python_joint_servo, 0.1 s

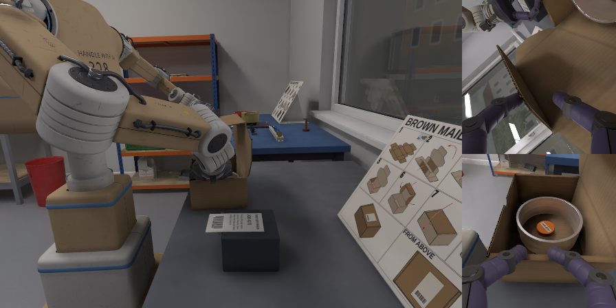R joints 52 37 -76 87 -42 19 125, 362 -59 100, -6 85 -52, 100 7 0, 23, tips 0 -22 145, 0 17 145. L joints 35 66 -75 120 7 6 14, 391 146 226, 53 -83 -18, 44 45 -78, 33, tips 0 24 146, 0 -25 146. Torso joints 529. Base. Camera 398 -804 364, 3 97 -26, 100 -3 -3
right.servo_j([0.907, 0.653, -1.332, 1.517, -0.732, 0.334, 2.178])
right.gripper.move(0.023)
right.move_thumb(0.000, -0.022, 0.145)
right.move_index(0.000, 0.017, 0.145)
left.servo_j([0.612, 1.158, -1.305, 2.101, 0.128, 0.098, 0.249])
left.gripper.move(0.033)
left.move_thumb(0.000, 0.024, 0.146)
left.move_index(0.000, -0.025, 0.146)
torso.move(0.529)
base.move(0.000, 0.000, 0.000)

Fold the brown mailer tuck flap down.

right.servo_j([0.902, 0.651, -1.337, 1.510, -0.731, 0.326, 2.174])
right.gripper.move(0.028)
right.move_thumb(0.000, -0.023, 0.146)
right.move_index(0.000, 0.022, 0.146)
left.servo_j([0.695, 1.189, -1.265, 2.122, -0.033, 0.108, 0.557])
left.gripper.move(0.037)
left.move_index(0.000, -0.031, 0.145)
